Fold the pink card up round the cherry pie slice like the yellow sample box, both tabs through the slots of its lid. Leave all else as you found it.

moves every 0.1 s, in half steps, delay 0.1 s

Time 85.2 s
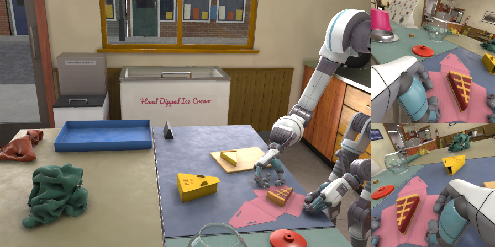C521 R594681546518571431403500475011t525534633i526579636m509554590e664656691 L618681515437571532545500589011t525466633i526421635m509446590e779637525

Rm500500496 Lm500500496
Ri501494497m500500496 Lm500500496
Rt499504498m500500496
Lm500500496
R499504498m500500496
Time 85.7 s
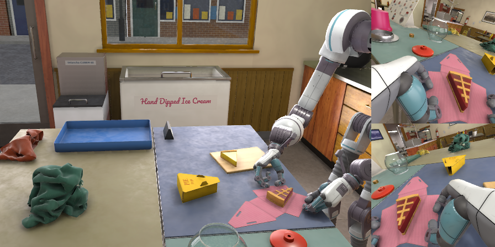C521 R594681546518571431403500475011t525535633i526579636m509554584e664656691 L618681515437571532545500589011t525465633i526421636m509446584e779637525

R499502498 L500502500m500500496
R500498500m500501497 L500498500
R500490500503500501500 L500490500497500499500m500499498e498492490
R500482500505500502500t500503499m500501498 L498482501496500495500t500497499i501505498m500498498e495488485
R500474496511500504500t499501499i500496498m500501499 L496474502494500492500t500498499i501504498m500498500
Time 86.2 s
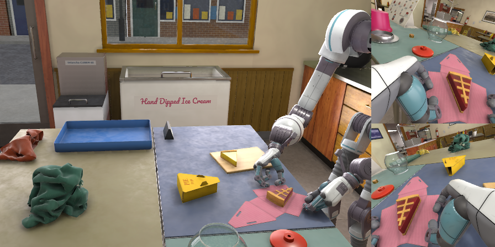C521 R594679546517572433403500475012t525535633i526579636m509555580e664656690 L618679515438572531545500589012t525465633i526421636m509445580e779636524

R501476493514500503500m500500501 L493474505493500488500m500500502
R504476489514500503500m500500503 L490476507493500488500m500500503
R505476487512500503500e482494479 L488478507494500487500t500497499i501505498
R503480488512500503500t500503499i500497499m500500501e473492483 L491482508495500489500t499498499i500504499
R502486490511500504500t500504499i500497499m500500499e471490489 L490484507494502492500
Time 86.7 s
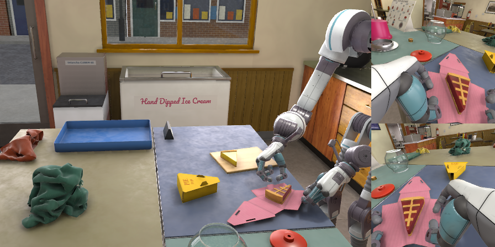C521 R595673544515579441403499475009t524536632i527575634m509555582e661655686 L616673516445579527545501589012t525466634i526421635m509445582e774634521

R501492493t500502501i500499501m500499511e481492495 Lt500498499
R501498497t500504502i500497502 L498498501499500498500m500501501
R501510506495500498500t500504501 L507510497503500503500
R499514512492500497500t500505500i501496500 L509512496505500507500
R499510507t500505500i501495500 L507508497
